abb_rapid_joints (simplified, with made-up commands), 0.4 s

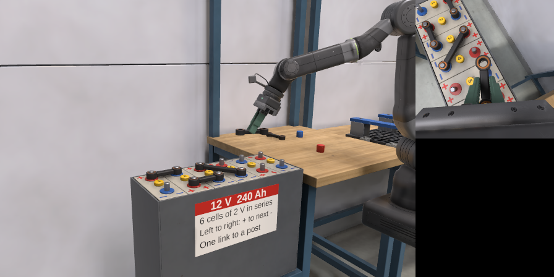R joints -56 22 85 7 44 -14, 405 433 996, 20 45 -87, 92 -40 0, 17. Torso joints 353. Base. Camera -478 1168 1236, 82 -52 -23, -53 -85 0
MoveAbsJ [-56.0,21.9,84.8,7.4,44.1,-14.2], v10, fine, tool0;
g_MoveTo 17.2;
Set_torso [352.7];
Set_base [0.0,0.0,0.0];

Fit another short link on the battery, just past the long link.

MoveAbsJ [-54.3,31.3,75.4,19.2,48.0,-38.8], v200, fine, tool0;
g_MoveTo 0.2;
Set_base [-0.1,-0.2,0.0];
